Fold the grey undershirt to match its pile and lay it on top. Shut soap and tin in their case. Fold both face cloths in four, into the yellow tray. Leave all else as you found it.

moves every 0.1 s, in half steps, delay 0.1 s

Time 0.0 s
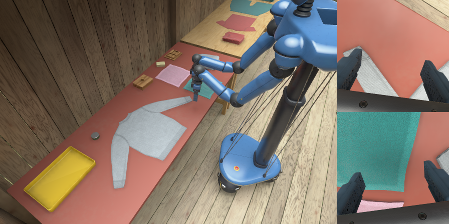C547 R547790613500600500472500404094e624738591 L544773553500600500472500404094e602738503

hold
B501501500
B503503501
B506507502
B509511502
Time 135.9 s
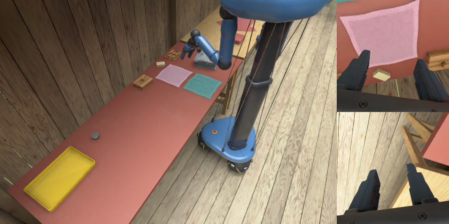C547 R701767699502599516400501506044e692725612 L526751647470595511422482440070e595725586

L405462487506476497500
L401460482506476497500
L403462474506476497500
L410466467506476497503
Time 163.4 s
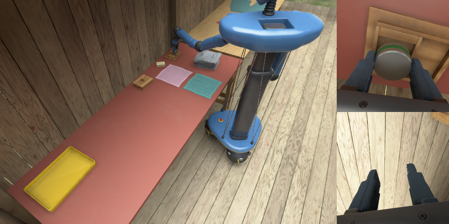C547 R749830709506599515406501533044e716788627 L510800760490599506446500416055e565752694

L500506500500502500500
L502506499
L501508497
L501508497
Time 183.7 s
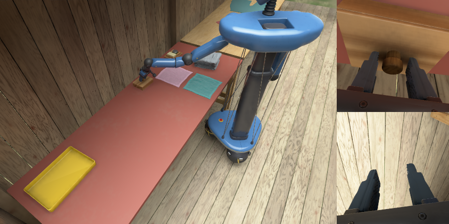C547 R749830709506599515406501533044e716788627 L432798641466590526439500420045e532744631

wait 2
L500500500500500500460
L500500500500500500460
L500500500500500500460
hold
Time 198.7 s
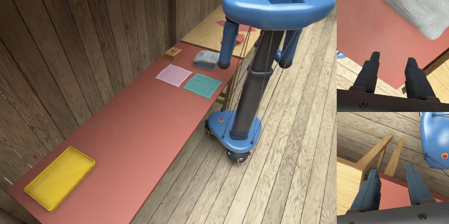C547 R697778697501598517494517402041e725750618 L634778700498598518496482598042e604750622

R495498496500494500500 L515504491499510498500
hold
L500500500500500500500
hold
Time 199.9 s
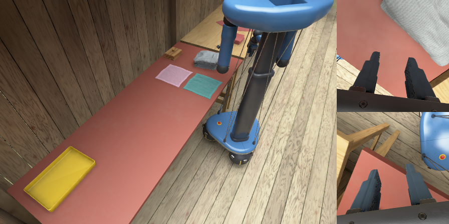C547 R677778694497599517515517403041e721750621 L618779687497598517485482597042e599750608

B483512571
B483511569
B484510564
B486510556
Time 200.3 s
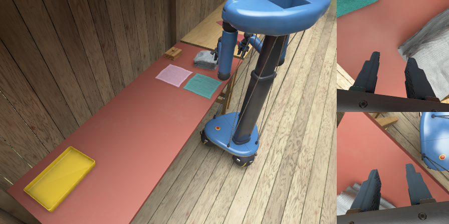C547 R655778688494599516535517408041e713750626 L599779667493598516464482592042e597750586

B489508545
B492506532
B496503518
B499502508
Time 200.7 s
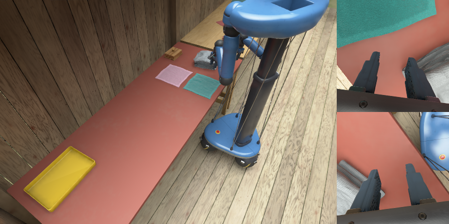C547 R643778681492598515547517413041e708750628 L590779654491598516453482587042e599750572

B501503512
B502508526
B503514541
B503518553
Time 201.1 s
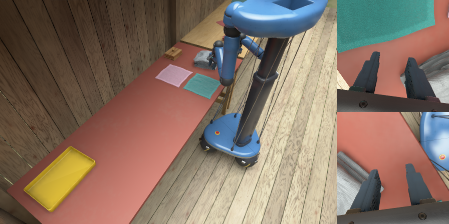C547 R637778680490598514551517416041e704750629 L585779650490598515448482584042e598750568

R494498496 B502521562
B502523568
B502524571
B503523570
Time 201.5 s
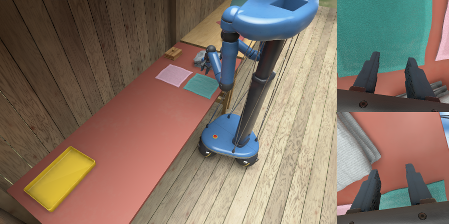C547 R611778671488599513567517428041e689750634 L566779631488598513433482572042e596750555

B503521565
B502518558
B502515548
B502511536
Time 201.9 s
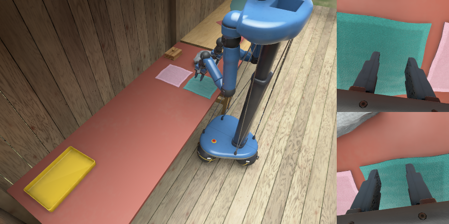C547 R589778657486599510580517442041e672750636 L552779610485598510420482558042e597750540

B501507521
hold
hold
hold
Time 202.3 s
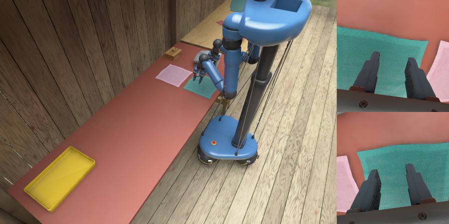C547 R584778653486598509583517446041e666750636 L550779603485598509417482553042e598750534

hold
hold
hold
hold
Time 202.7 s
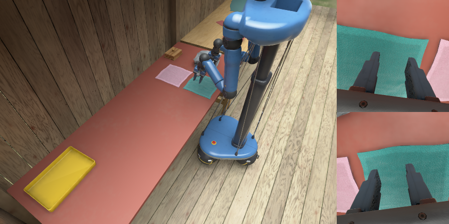C547 R584778653485598509582517446041e666750636 L550779604485598509417482554042e598750535

hold
hold
E497500
E479505
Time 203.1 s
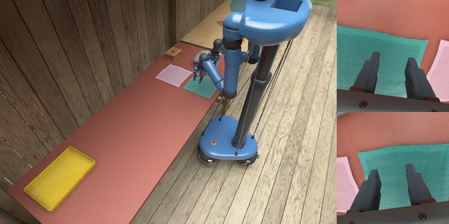C547 R584778653485598509582517446041e666750636 L550779604485598509417482554042e598750535

E450514
E416524
E387532
E368538
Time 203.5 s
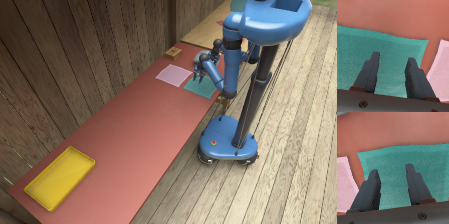C547 R584778653485598509582517446041e666750636 L550779604485598509417482554042e598750535

E361539
E368537
E387532
E418523
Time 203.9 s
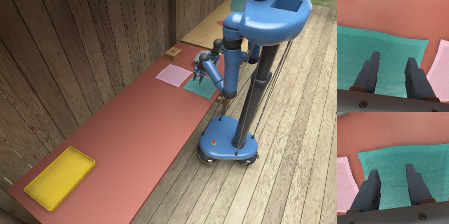C547 R584778653485598509582517446041e666750636 L550779604485598509417482554042e598750535

hold
hold
hold
hold
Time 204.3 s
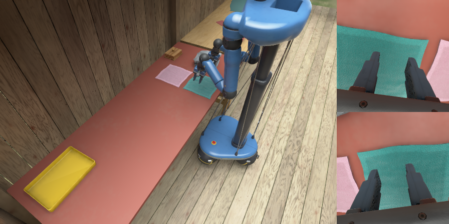C547 R584778653485598509582517446041e666750636 L550779604485598509417482554042e598750535

hold
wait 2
R499510498499500498500 L503510501498500497500
R499524496497502495500 L504522502497502495500
R497536492495502492500 L504534502496502493500
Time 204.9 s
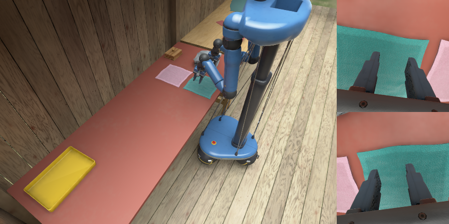C547 R584779653486599509583517446041e666750636 L550780604486599508417483554042e597750535

R495546492495502492500 L504544502495502492500
R496552493495500492500 L504550502493502490500
R498556494493500490500 L506554501495502489500
R499558496495502492500 L504556502496500491500
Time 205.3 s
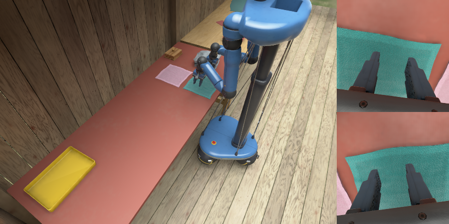C547 R583789651492600505583509445041e664750637 L551789604492600504417491556042e597750536

R501558497496502493500 L503554501496500493500
R499554498497500495500 L500552500497500495500
R500548500497500495500 L500548500497500495500
R500538500 L500538500
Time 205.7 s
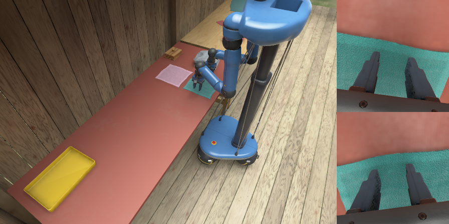C547 R583802651498600502583502444041e662750637 L552802604498600501417498556042e597751537

R500528500497500499500 L500528500499500498500
R500514500 L502516499
hold
hold
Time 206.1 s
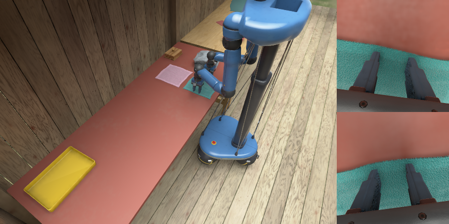C547 R583808651500600500583500444041e662751637 L551808604500600500417500556042e596751538

hold
R500504500 L500502500
R500508500 L500508500
R500510500 L500512500
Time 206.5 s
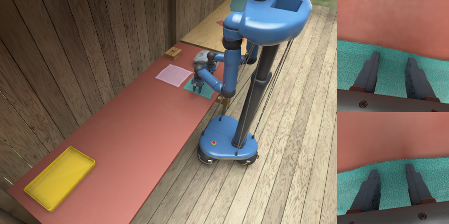C547 R583809651500600500583500444041e662751637 L552809604500600500417500556042e596751538

R500510500 L500510500
R502508499500500500497 L500506500500500500497
hold
L500504500
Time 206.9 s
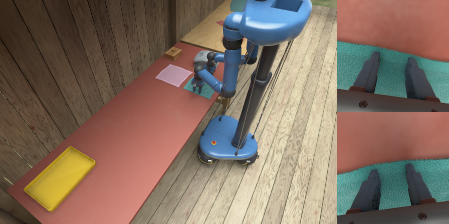C547 R583810651499600500583501444041e662750637 L552810604500600500417500556042e596751538

R500504500499500498496
R500504500499500498509
hold
hold
L500502500
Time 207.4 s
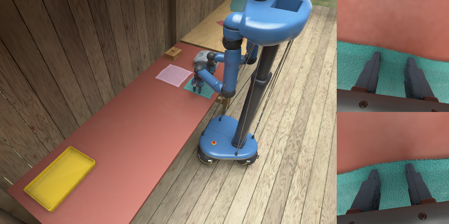C547 R583810651500600500583500444040e661751637 L552810604500600500417500556039e596751538

hold
hold
R502504499
hold
hold
R502504499500500500494 L500504500500500500495
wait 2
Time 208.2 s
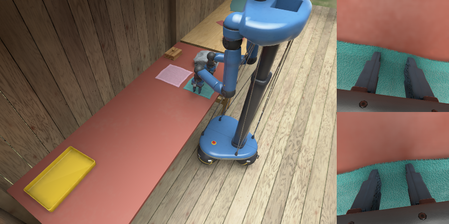C547 R583810651500600500583500444040e662751637 L552810604500600500417500556039e596751538

hold
hold
hold
R500504500500500500495 L500502500499500498495
hold
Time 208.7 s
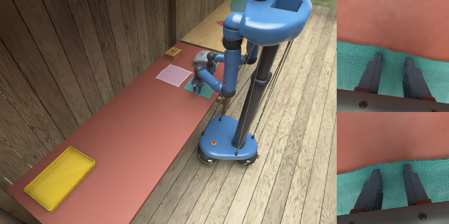C547 R583810651500600500583500444034e662750637 L552810604500600500417500556034e596751538

R500506500500500500494 L500504500500500500494
hold
R500504500499500498495 L500504500500500500495
hold
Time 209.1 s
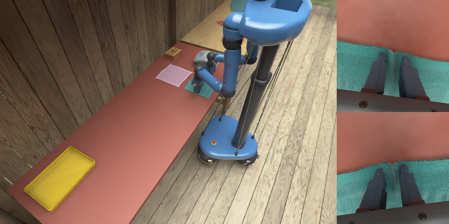C547 R583810651499600500583501444024e662750637 L552810604500600500417500556024e596751538

R501504502500500500494 L499504498500500500495
hold
R502504499502500499495 L500504500499500498495
hold
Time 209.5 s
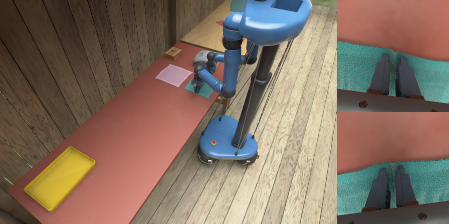C547 R583810651499600500583500444014e662751637 L552810604500600500417500556015e596751538

R500506500499500498497 L500504500500500500496
hold
R501504502
hold
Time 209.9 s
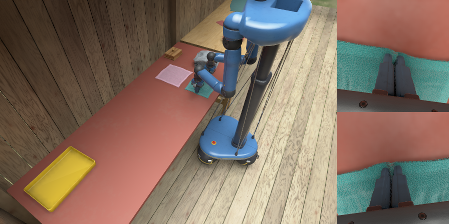C547 R583810650500600500583500444006e661751637 L552810605500600500417500556007e596751538

hold
hold
hold
hold
hold
hold
hold
hold
L502506499
hold
L501504497
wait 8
L500506500
R500504500
L502504499
hold
hold
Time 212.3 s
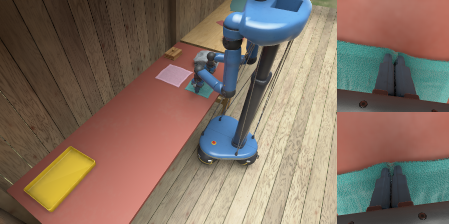C547 R583810650500600500583500444006e661751637 L552810604500600500417500556006e596751538

hold
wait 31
R501496502 L500496500
R501486502501500502500 L499486498500500500500
R501474502 L499474498501500502500
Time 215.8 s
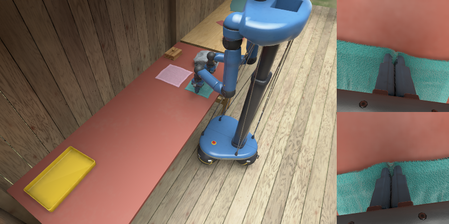C547 R583809651500600500583500444006e661751637 L552809604500600500417500556006e596751538

R501464502502500503500 L502464499502500503500
R501458502503500505500 L502458499503502505500
R502454499503500505500 L499454498503502505500
R502452499503500505500 L496452498504500507500
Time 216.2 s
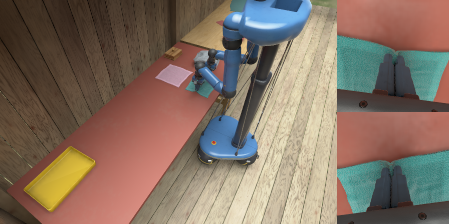C547 R583801651497600502583504444006e663750637 L552801604497600502418496557006e597750537

R500452500504500507500 L497452499505500508500
R502452499505502508500 L497452499507502510500
R505452497504504509500 L497452499507504510500
R507456496503504508500 L494456499505506508500
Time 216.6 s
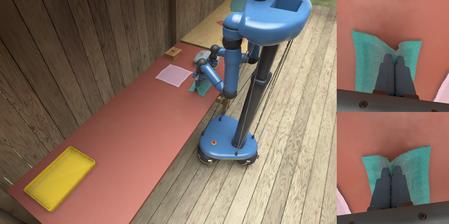C547 R583790650491599505582510443006e665750637 L551790604491599507419488557006e598750534

R507462493502508506500 L493462500503508508500
R512470485499516503500 L487470502500514507500
R517474475497524502500 L481474503499522506500
R520478468495528503500 L477478505496528505500
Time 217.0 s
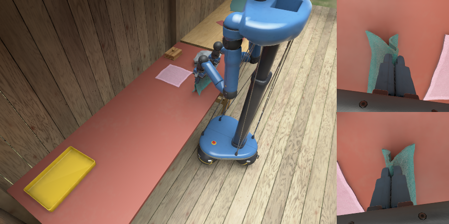C547 R586782648487599506575514436006e668749637 L549782604486598510425483564006e598750534

R520484465493530504500 L478484507494530506500
R519492464491528501500 L481490508493528504500
R518494465488526500500 L484494508493526504500
R516496466487526499500 L484496508493526504500
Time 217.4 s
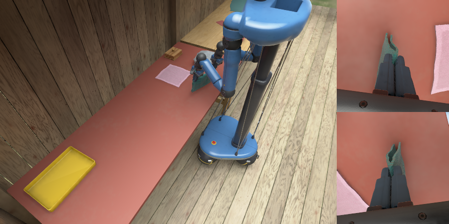C547 R590779640486599503560511421006e672748639 L544779606485598510441483579006e596751539

R515498464486526497500 L484498508493526504500
R512500464486526497500 L485498507493524504500
R510500465486524497500 L487498509493524504500
R510500465487524499500 L489500509492524505500
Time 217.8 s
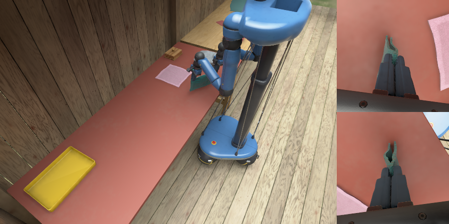C547 R592778632487599496543502410005e675748642 L541778608484598508458486590006e593751542

R509502463487524499500 L490502511492524505500
R509502463486524497500 L493502512493526507500
R507502462486524497500 L493500512491524508500
R505502463487524499500 L493502512490524507500
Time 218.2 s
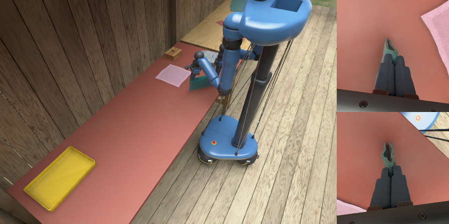C547 R594779624487599489525492404005e676747644 L539779610480598505477491597006e591751545

R505502463487524499500 L495502510490524507500
R503502465487524499500 L497502509490522507500
R503504467487520499500 L498504511492520505500
R501504473487516499500 L498504508493516504500
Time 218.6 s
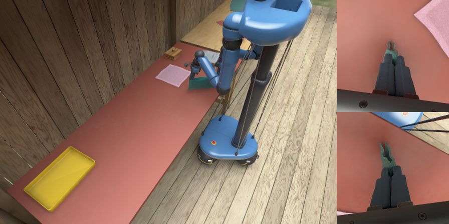C547 R595779616485597482507483402005e677747647 L538779613476597501494498600006e590752548

R501502483492512498500 L499502506495512503500
R501500490496506501500 L499500503497506502500
hold
hold
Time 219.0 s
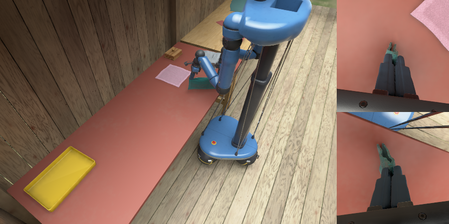C547 R595780613484596478500478402005e677746648 L538780614475597499502501600006e589752549

hold
hold
hold
hold
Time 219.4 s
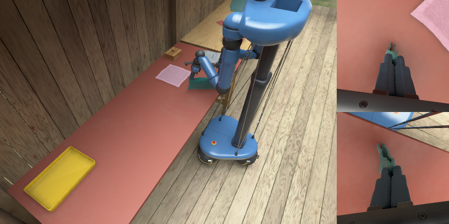C547 R595780613484596478500478402005e678746648 L538780614475597499502501600006e589752549

hold
hold
hold
R500504507499500498500 L500504507
R501510516497500495500 L501510516497500499500
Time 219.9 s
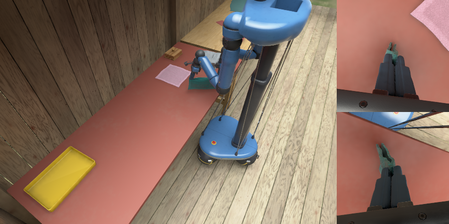C547 R595780613484596478500478402005e678746648 L538780614475597499502501600006e589752549

R501516523494500494500 L499516524494500499500
R500522529492498495500 L500522529493500497500
R500526533492498495500 L499524532493498497500
R500528533492500495500 L500528533491498497500
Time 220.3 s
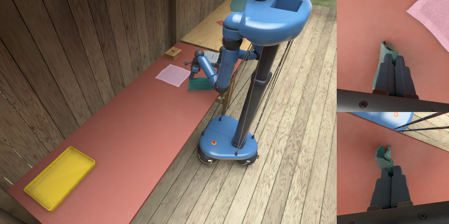C547 R595783618487596474500474403005e679746644 L538783619476597496501504600006e587751553

R502530532492500495500 L500530533489500498500
R502530532491498497500 L500530533488500496500
R502530532491498497500 L502530532488498496500
R500530533491500497500 L501530531487498494500
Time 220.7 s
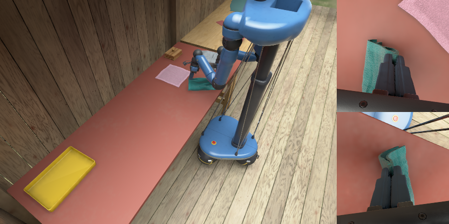C547 R595790625491594468500467405005e679746636 L538790626479597488501513599006e583750562

R499530532491500497500 L499530532486498493500
R501530531491498497500 L500530533484498494500
R502530532488498496500 L500530533481498493500
R500530533488498496500 L500530533480498491500
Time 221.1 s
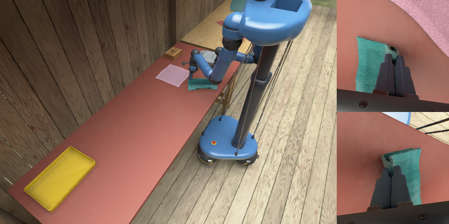C547 R595797632493591460500460408005e675747630 L539797633484596476500524597006e579748573

R500530533488500496500 L500528533480496491500
R501528535488500496500 L501528535480496491500
R502526532490498495500 L500526533480498491500
R501524531490498495500 L501522531483498492500
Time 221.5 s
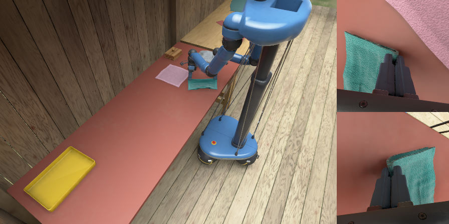C547 R595803640496587451499451413005e667749628 L539804641491591461500539592006e573740590

R502518525491498497500 L502518525487498494500
R502512518493500497500 L501512516490498495500
hold
L500500500
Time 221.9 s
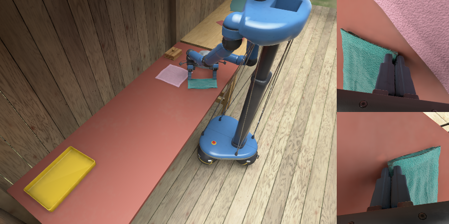C547 R596808645499583445499445417005e660750630 L539808646496587450501550587006e568729605

R500500500
R500500500
R500500500500500500505 L500500500500500500505
hold
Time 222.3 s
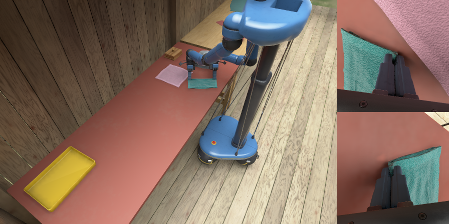C547 R596808645499583445498445417005e660750630 L539808646496587450500550587006e568729606

R499498503500498500518 L501498504498500501518
R498494508 L500496507
R499490513502500499522 L500492512502502499514
R501484516509500499500 L501484516508502497500
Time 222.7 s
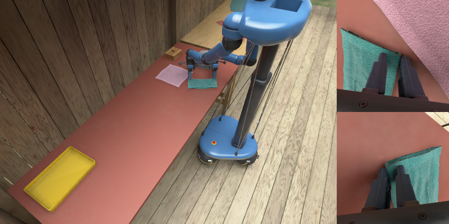C547 R595807646500583445499445417022e659750631 L539807647496586449500551586024e567727607

R501478516514500500500 L501478516513500498500
R500476512516500499500 L500476512514498500500
R501476509516500499500 L500476507514500500500
R501478504514500500500 L501478504513500498500
